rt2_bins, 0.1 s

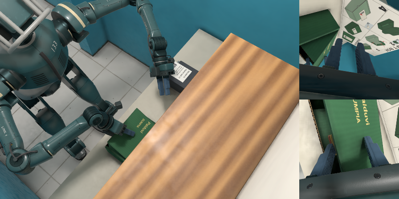R 503 21 119, 37 35 -86, 92 2 40, 55. L 535 244 168, 61 -59 -53, 73 16 67, 26. Base. Camera 936 -243 1362, -32 31 -89, 78 63 -6

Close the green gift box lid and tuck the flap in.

0 126 128 128 128 138 128 97 131 143 127 129 119 136 195 128 128 128
